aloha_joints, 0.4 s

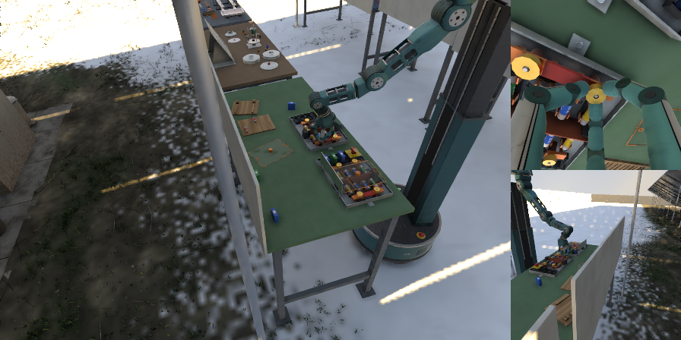R joints -1 40 39 -8 -110 -13, 534 -1 903, 12 2 -99, 96 24 12, 20, tips 0 -18 151, 16 9 151, -16 9 151. Torso joints 834. Base. Camera 791 1235 1890, 6 -72 -69, -100 0 -9
[-0.023, 0.692, 0.676, -0.137, -1.928, -0.232, 0.13, 0.000, -0.018, 0.151, 0.016, 0.009, 0.151, -0.016, 0.009, 0.151, 0.834, 0.000, 0.000, 0.000]

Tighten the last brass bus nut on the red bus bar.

[0.056, 0.645, 0.770, 0.357, -1.865, 0.698, 0.03, 0.000, -0.008, 0.147, 0.004, 0.002, 0.145, -0.001, 0.000, 0.143, 0.834, 0.000, 0.000, 0.000]
